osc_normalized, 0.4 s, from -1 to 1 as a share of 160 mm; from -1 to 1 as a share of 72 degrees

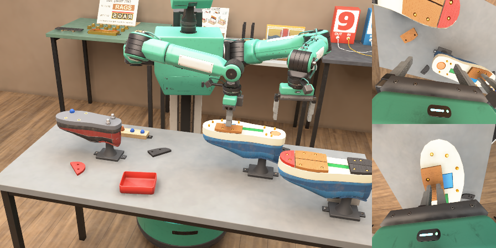R 576 148 223, 0 -1 -100, -97 25 -1, 13. L 663 361 289, 0 0 -100, -10 -99 0, 110. Base. Camera 1942 -64 907, -89 3 -45, 2 100 2

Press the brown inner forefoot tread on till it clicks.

[-0.003, -0.002, -0.071, 0.000, 0.000, 0.000, 0.77, 0.000, 0.000, 0.000, 0.000, 0.000, 0.000, -1.00, 0.000, 0.000, 0.000]
